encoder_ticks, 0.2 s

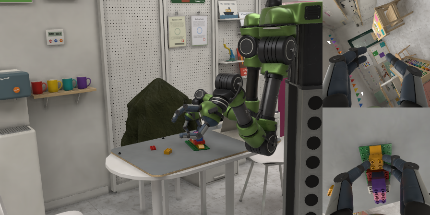R joints 45 -3 112 32 -87 125, 393 -460 804, -3 -2 -100, -97 -25 3, 26, tips 0 -21 144, 12 22 146, -12 22 146. L joints 46 12 135 0 -107 -45, 491 550 1113, 91 28 -29, -39 38 -84, 43, tips 0 30 145, 12 -29 146, -12 -29 146. Torso joints 589. Base. Camera 512 1730 1422, 3 -98 -20, -100 -2 -4
2564,2016,3318,2412,1054,3468,26,0,-21,144,12,22,146,-12,22,146,2570,2183,3584,2051,835,1532,43,0,30,145,12,-29,146,-12,-29,146,589,0,0,2048

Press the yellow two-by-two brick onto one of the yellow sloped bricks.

2563,2011,3310,2412,1068,3456,11,0,-6,138,12,9,142,-12,9,142,2570,2183,3584,2051,835,1532,43,0,30,146,12,-30,146,-12,-30,146,589,0,0,2048
